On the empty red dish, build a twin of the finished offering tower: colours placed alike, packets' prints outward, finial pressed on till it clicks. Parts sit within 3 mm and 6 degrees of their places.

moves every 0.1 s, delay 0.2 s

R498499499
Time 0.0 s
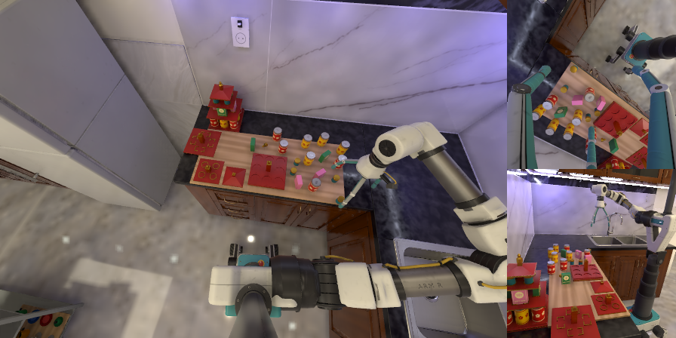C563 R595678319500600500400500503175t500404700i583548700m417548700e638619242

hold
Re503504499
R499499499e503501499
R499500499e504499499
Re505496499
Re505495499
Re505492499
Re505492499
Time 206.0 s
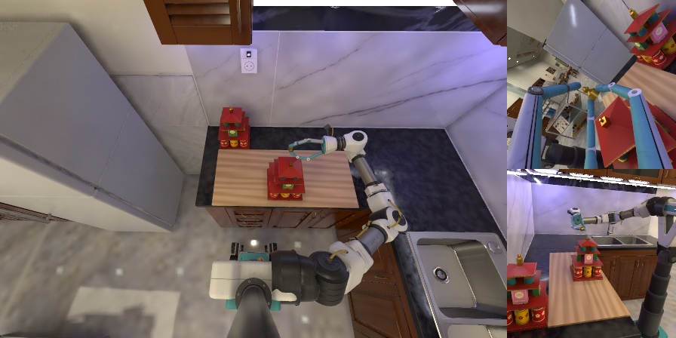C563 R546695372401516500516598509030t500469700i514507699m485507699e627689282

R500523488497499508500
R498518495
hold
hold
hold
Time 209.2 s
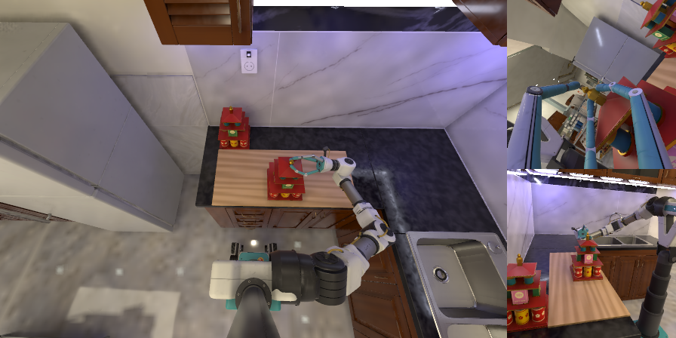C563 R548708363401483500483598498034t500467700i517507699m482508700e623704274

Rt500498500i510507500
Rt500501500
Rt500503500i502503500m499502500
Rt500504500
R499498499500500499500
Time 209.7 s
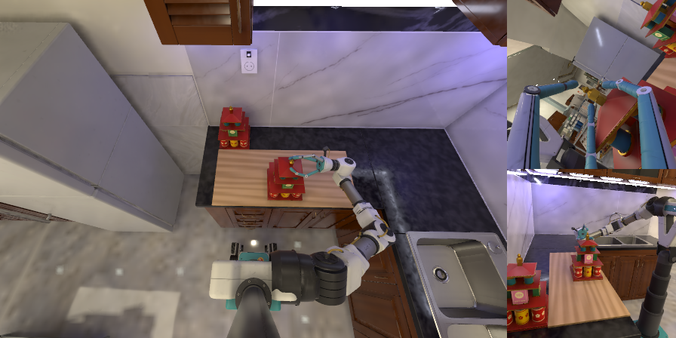C563 R548708363401483500483598498055t500463700i528515700m471516700e623704274

R499496499500500494500t500502500
R499494499500500489500
R499491498500500482500
R499489498500500477500
R498487498500500472500i500499500
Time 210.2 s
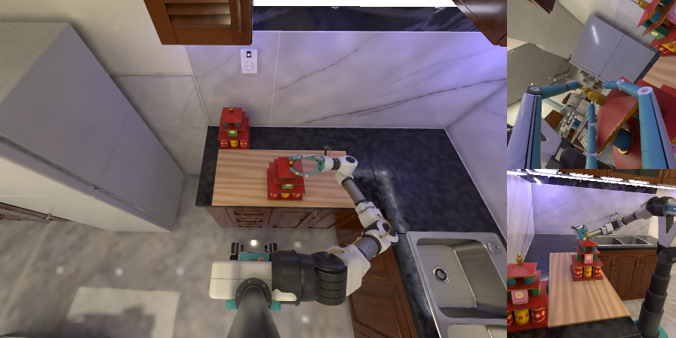C563 R548708363401490500490599498053t500467700i529517700m471517700e624702274

R498486498500500469500
R497485499501500466500
R496486498501500464500
R495486499501500462500
R494487498500500461500
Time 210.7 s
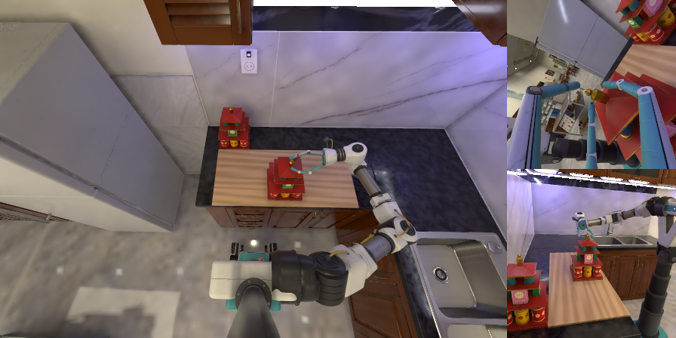C563 R547706363404530499530595498053t500467700i529516700m471517700e631688274

R493487499500500460500
R492489499500500460500
R491490499501500460500
R492492499501501461500
R491493499501501463500e479469540
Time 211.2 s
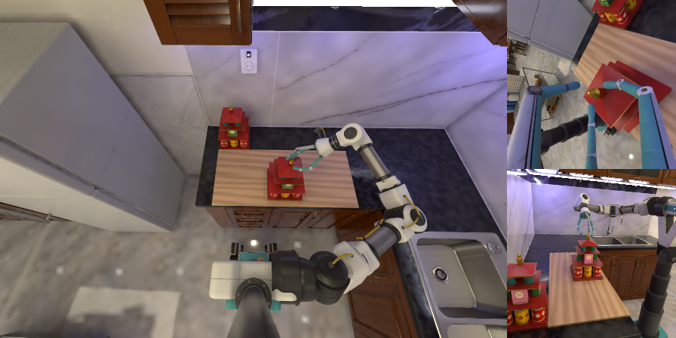C563 R547705362433575499575566499053t500467700i529516700m471517700e632673283

R491495499500501465500
R491496499500500467500
R492497499500500470500
R493498499501500475500
R494498499501500479500e480481522
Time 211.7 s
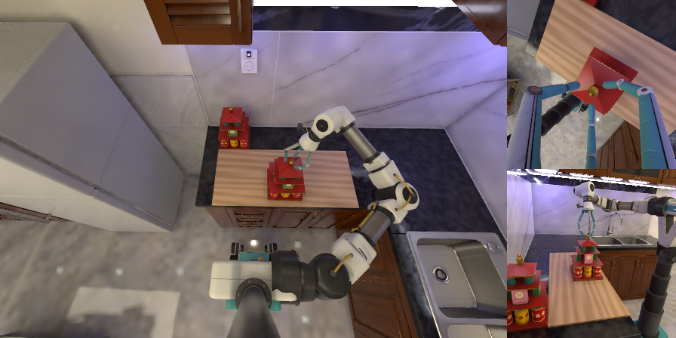C563 R547705362477597500597523498053t500467700i529516700m471517700e623661300

Re487485514
R497498498500500493500
R499499498
hold
hold
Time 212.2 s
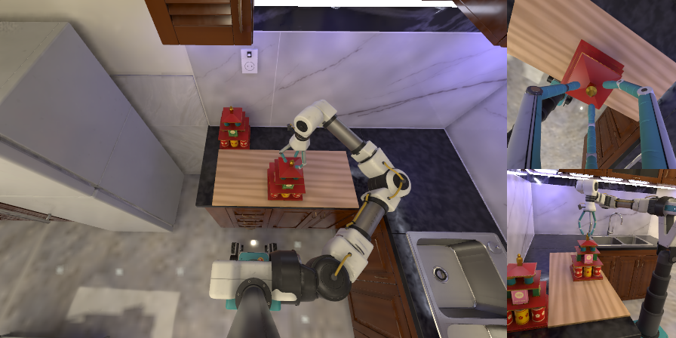C563 R548705362500600500600500498053t500467700i529516700m471517700e616654309

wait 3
R498500498
hold
hold
R498499499
hold
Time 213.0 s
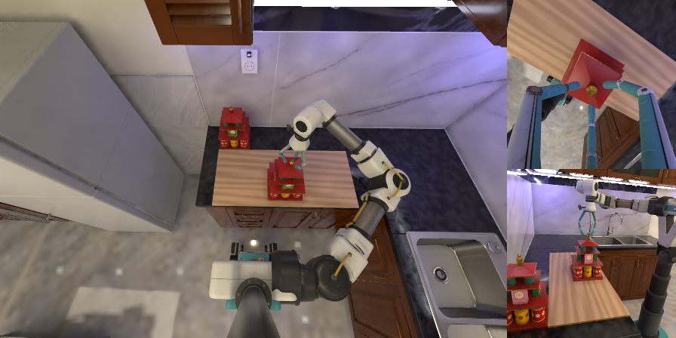C563 R548705362500600500600500498053t500467700i529516700m471517700e615654309

hold
Rt500505500i495498500m505497500
R499498499500499500500
Rt500505500i495498500m505497500
Rt500505500i496497500m505497500
Rt500505500i496497500m505497500
R499499499t500505500i496497500m505497500
Rt500505500i496498500m505497500
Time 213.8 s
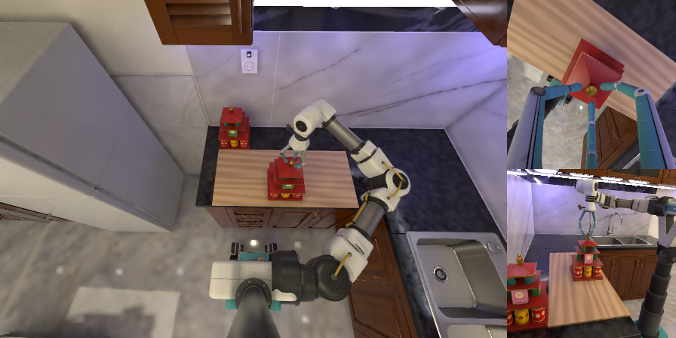C563 R548705362500600500600500499039t500474700i523513699m478513700e615654309

Rt500505500i496498500m505497500
Rt500505500i496498500m505497500
Rt500505500i496498500m505497500
Rt500505500i496498500m505497500
Rt500505500i496498500m505497500
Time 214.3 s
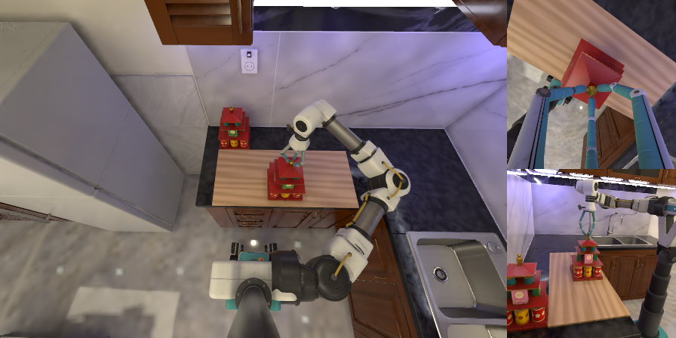C563 R548705362500600500600500499022t500483700i516509699m486508700e615654309

Rt500505500i496498500m505497499
Rt500501500i496498500m501499499
Ri496497500
Rt500505498i496497498m507496497
Rt500509497i492495496m511494496
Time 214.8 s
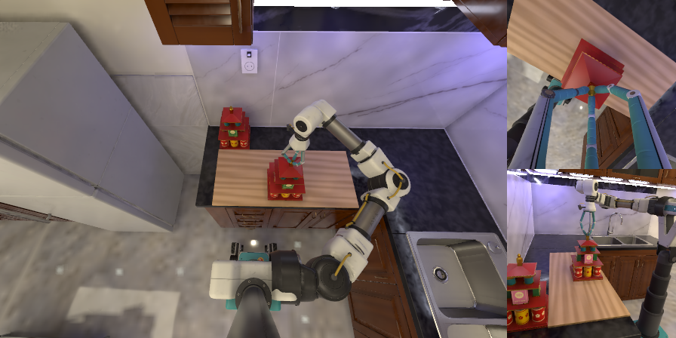C563 R548705362500600500600500499011t500488700i511507700m491506700e615654309

hold
Rm511494496
Rt500508497i491494496
R499501499
R499504499t500509497i490494496m512493495
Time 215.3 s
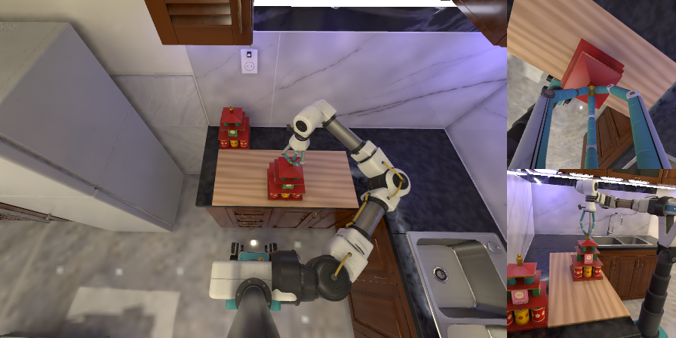C563 R548705362500600500600500499009t500490699i510506699m492505699e615654309

R499506499t500510497i488493496m514492495
R499508499t500509497i489493496m513492495
R499510500t500507498i492495497m510494496
R499511500
Rm510494497
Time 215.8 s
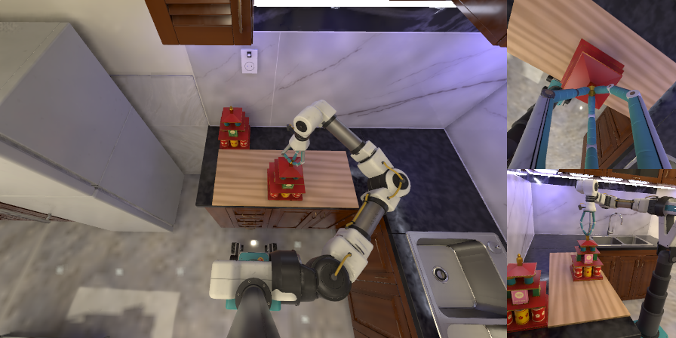C563 R548705363500600500600500499008t500490699i510506699m492505699e615654310

R499510500
R499506500
R499503500
R499500500
R499497499
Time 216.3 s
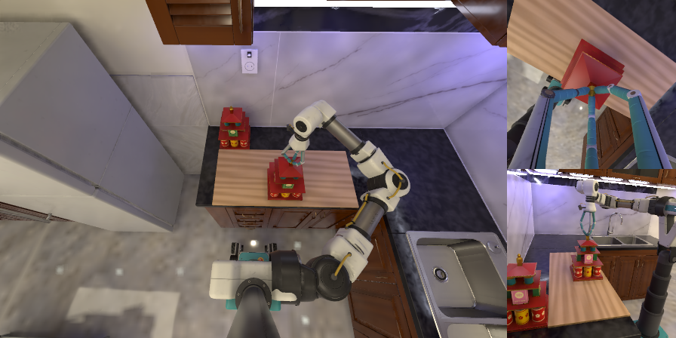C563 R548706364500600501600500499009t500490699i510506698m492506699e615655310

R499494499e503494498
R499493499e503492497
R499493499t500509497i490494496m512492495e503493496
Rt500510496i488493495m514491494e502496498
Rt500508498i491494497m511493496
